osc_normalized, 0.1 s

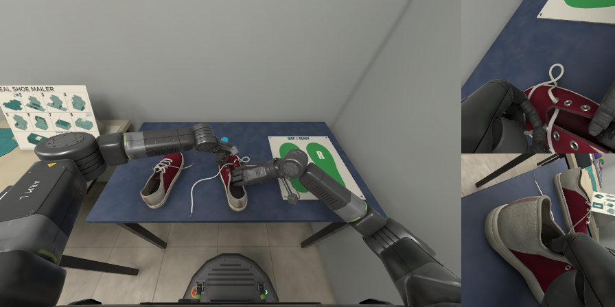R 428 -76 54, 42 7 -91, -17 99 -1, 96, tips 15 -12 123, 21 105 125, 4 106 125, -13 107 121, -28 104 102. L 511 27 68, -13 3 -99, -87 48 12, 0, tips 18 -39 107, 19 -51 108, 7 -44 68, -10 -42 61, -21 -41 54. Base. Head 0 46. Camera 99 0 602, 66 0 -75, 0 -100 0

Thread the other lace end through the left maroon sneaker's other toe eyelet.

[0.000, 0.000, 0.000, 0.000, 0.000, 0.000, -1.00, 0.000, 0.000, 0.000, 0.000, 0.000, 0.000, 0.000, 0.000, 0.000, 0.000, 0.000, 0.000, 0.000, 0.000, 0.000, 0.000, 0.000, 0.000, 0.000, 0.000, 0.000, 1.00, 0.000, 0.023, 0.005, -0.001, -0.025, 0.003, 0.000, 0.004, 0.011, 0.000, 0.003, 0.008, -0.001, 0.000, 0.006, 0.000, 0.000, 0.000, 0.000, 0.000]
